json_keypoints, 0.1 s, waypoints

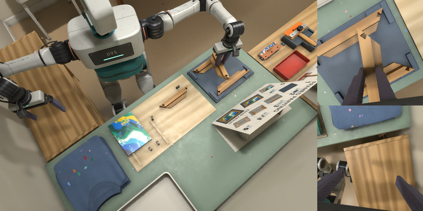R 310 -370 207, 0 0 -100, 0 -100 0, 128. L 259 551 107, 0 -2 -100, -2 -100 2, 25. Base. Camera 764 84 1027, -37 6 -93, 29 95 -5
{"right": {"points": [310.1, -369.6, 326.6, 310.4, -295.5, 206.7, 310.1, -443.5, 206.6]}, "left": {"points": [259.0, 553.2, 227.3, 258.4, 528.7, 107.6, 259.2, 573.9, 106.9]}, "base": [0.0, 0.0, 0.000]}

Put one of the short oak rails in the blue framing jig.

{"right": {"points": [310.1, -368.9, 326.4, 310.4, -294.8, 206.5, 310.1, -442.8, 206.3]}, "left": {"points": [233.7, 676.4, 222.3, 236.5, 666.3, 102.3, 230.0, 685.3, 102.2]}}
